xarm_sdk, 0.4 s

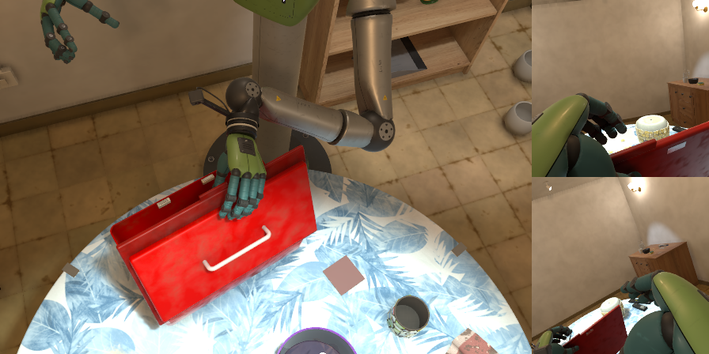R 540 -115 528, 10 93 -37, 96 1 30, 96, tips 15 -12 123, 21 106 124, 4 106 125, -13 107 122, -28 104 102. L 646 228 365, 75 6 -66, -44 -69 -57, 49, tips 15 -12 124, 21 -75 125, 4 -77 125, -12 -75 122, -27 -77 109. Camera 1008 498 1310, -43 -21 -88, -51 86 4
right.set_servo_cartesian([540.3, -114.8, 528.3, 141.0, -62.0, 126.2])
right.set_gripper_position(850)
right.move_thumb(14.9, -12.0, 123.1)
right.move_index(21.1, 105.6, 124.2)
right.move_middle(3.9, 106.3, 125.3)
right.move_ring(-12.6, 106.7, 121.6)
right.move_little(-28.2, 104.3, 102.2)
left.set_servo_cartesian([646.0, 228.0, 365.4, -139.3, -29.8, -55.7])
left.set_gripper_position(434)
left.move_thumb(15.1, -12.0, 124.5)
left.move_index(20.8, -74.9, 125.2)
left.move_middle(4.3, -77.2, 125.0)
left.move_ring(-12.5, -75.4, 121.6)
left.move_little(-27.5, -77.3, 109.0)

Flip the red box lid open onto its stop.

right.set_servo_cartesian([540.4, -114.7, 528.3, 141.1, -61.9, 126.2])
left.set_servo_cartesian([685.9, 311.7, 374.8, -153.0, -36.4, -45.5])
left.set_gripper_position(291)
left.move_thumb(15.3, -17.9, 124.8)
left.move_index(20.8, -75.9, 125.5)
left.move_middle(4.3, -75.2, 125.0)
left.move_ring(-12.4, -76.1, 121.6)
left.move_little(-27.5, -78.2, 109.0)
